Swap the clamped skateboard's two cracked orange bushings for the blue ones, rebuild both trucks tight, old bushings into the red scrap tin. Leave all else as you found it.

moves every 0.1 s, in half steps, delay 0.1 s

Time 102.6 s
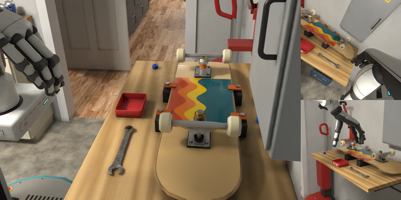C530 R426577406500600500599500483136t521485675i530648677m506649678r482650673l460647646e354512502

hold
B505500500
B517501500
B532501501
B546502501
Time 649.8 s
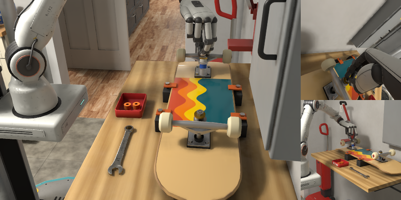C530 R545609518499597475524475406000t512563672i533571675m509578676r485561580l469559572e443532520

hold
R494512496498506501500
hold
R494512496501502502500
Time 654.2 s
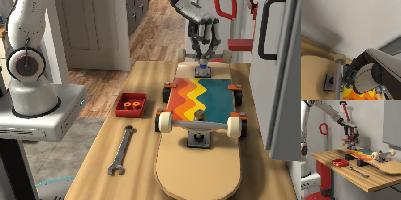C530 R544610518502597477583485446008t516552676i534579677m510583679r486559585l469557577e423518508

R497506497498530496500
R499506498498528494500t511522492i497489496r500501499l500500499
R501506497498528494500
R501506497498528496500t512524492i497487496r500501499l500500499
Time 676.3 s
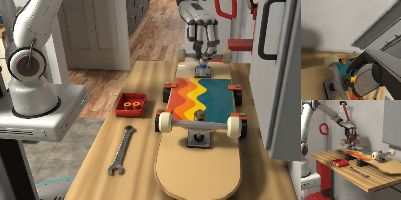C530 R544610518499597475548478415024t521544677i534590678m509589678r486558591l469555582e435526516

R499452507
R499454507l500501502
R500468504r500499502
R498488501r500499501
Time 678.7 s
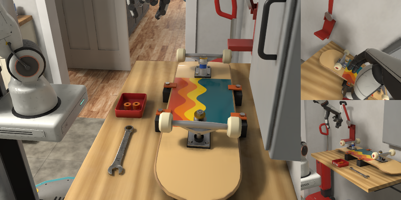C530 R495574526501600500599499483060t521526677i534607678m509607678r486557594l469556585e368516482

hold
hold
R501500497
hold
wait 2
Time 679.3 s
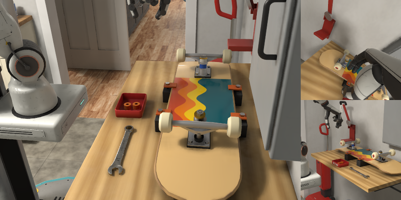C530 R495574526500600500599500483060t521526677i534607678m509607678r486557594l469556585e368516482

hold
hold
hold
hold
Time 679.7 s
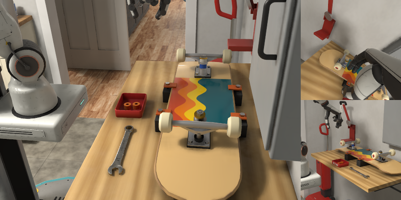C530 R495574526500600500599500483060t521526677i534607678m509607678r486557594l469556585e368516482

hold
hold
hold
hold
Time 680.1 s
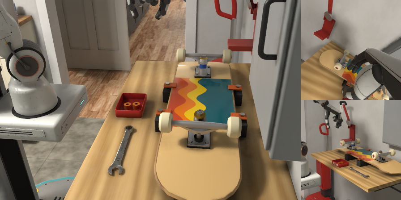C530 R495574526500600500599500483060t521526677i534607678m509607678r486557594l469556585e368516482

done
